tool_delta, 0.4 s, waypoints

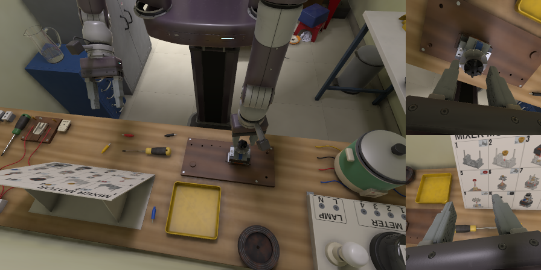R -286 437 358, 4 64 -77, -100 0 -4, 58. L 109 578 307, 0 100 -1, -100 -1 -7, 45. Base. Camera 738, -3 87 50, 100 4 0

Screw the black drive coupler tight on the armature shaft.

R500500500 L511460465499517503500
